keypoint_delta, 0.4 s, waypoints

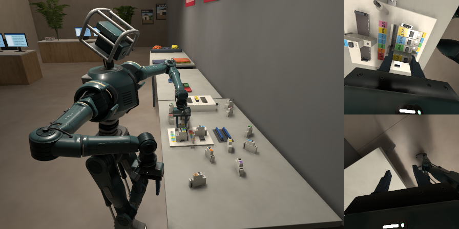R -91 607 626, -1 100 0, -98 -1 18, 58. L 58 657 1252, 0 100 -1, -100 0 -9, 43. Base. Camera 752, 0 42 91, 100 0 0

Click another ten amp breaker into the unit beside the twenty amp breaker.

R500500500 L500530500512500500490500499
